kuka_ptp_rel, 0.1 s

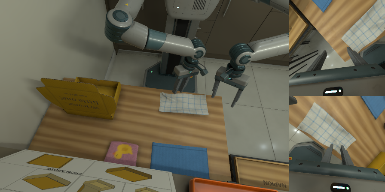R joints 90 13 -107 112 -107 83 -112, 529 -16 80, 20 -13 -97, 53 -82 22, 32. L joints 98 39 -111 118 -106 77 -133, 579 205 119, 21 10 -97, -55 -81 -20, 89. Torso joints 700. Base. Camera 1050 -135 835, -52 -6 -85, -13 99 1

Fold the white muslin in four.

R: PTP_REL {A1 -0.47, A2 -0.10, A3 1.10, A4 -1.88, A5 1.59, A6 -0.29, A7 1.21}
R: GRIP(35.3)
L: PTP_REL {A1 -0.26, A2 0.18, A3 0.62, A4 -2.60, A5 1.98, A6 -0.07, A7 0.25}
L: GRIP(96.7)
